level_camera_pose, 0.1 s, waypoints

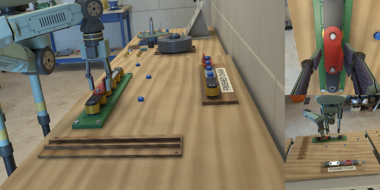R -170 306 1007, 0 100 0, 99 0 -14, 47. Base. Camera 380, -3 33 94, 100 9 0
R457577502500600500599500486047 B500500500

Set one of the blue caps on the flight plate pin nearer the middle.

R459568502500600500599500486047
